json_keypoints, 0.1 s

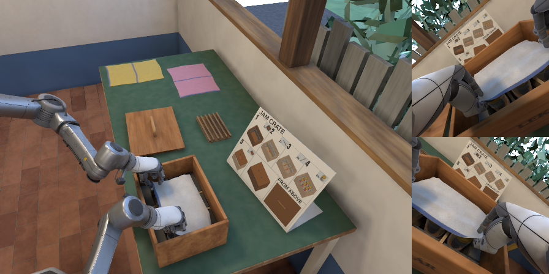R 668 -120 119, 12 -1 -99, 99 -1 12, 6, tips 16 34 134, 17 67 135, 7 47 81, -11 43 71. L 661 89 118, 12 0 -99, -99 0 -12, 6, tips 16 -34 134, 17 -67 136, 7 -47 81, -11 -43 71. Base. Camera 542 -652 1046, 29 67 -68, 92 -38 2
{"right": {"points": [653.9, -119.4, 238.1, 655.1, -120.0, 117.3, 681.3, -120.1, 120.5], "thumb": [15.9, 34.3, 134.4], "index": [16.6, 66.8, 135.4], "middle": [7.1, 47.1, 80.5], "ring": [-10.8, 43.4, 71.2]}, "left": {"points": [646.4, 88.7, 237.5, 647.4, 88.7, 116.7, 673.6, 88.6, 119.8], "thumb": [15.9, -34.4, 134.3], "index": [16.5, -66.6, 135.8], "middle": [6.9, -47.3, 80.5], "ring": [-10.8, -43.2, 71.1]}, "base": [0.0, 0.0, 0.000]}

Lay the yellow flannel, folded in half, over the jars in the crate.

{"right": {"points": [653.8, -119.9, 252.0, 655.2, -119.5, 131.2, 681.7, -119.7, 134.5], "thumb": [16.4, 34.4, 134.0], "index": [16.5, 66.6, 135.4], "middle": [7.0, 47.1, 80.7], "ring": [-10.9, 43.2, 70.7]}, "left": {"points": [646.2, 88.1, 250.4, 646.9, 88.1, 129.6, 673.7, 88.0, 132.8], "thumb": [15.4, -33.6, 134.2], "index": [16.6, -66.8, 136.0], "middle": [6.8, -47.4, 80.5], "ring": [-10.8, -43.0, 71.0]}}
